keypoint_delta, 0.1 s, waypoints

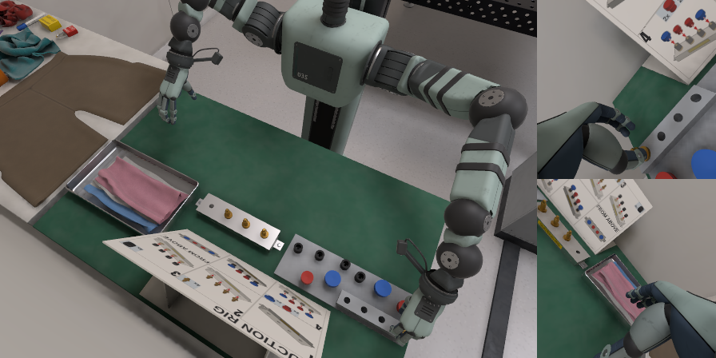R -236 626 608, 1 100 1, -50 1 -87, 81, tips 12 -11 103, 18 88 105, 4 90 105, -11 90 102. L 271 723 94, 0 100 -1, 49 1 87, 28, tips 13 -19 104, 20 -60 106, 6 -60 105, -8 -34 56. Base. Camera 802, -1 85 52, 100 1 0

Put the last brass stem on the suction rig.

R499500501502501498502499498t500500500i500501499m499499501r500500500 L516525488503499504499499496t500501500i500500499m500500500r500500499 B500500500
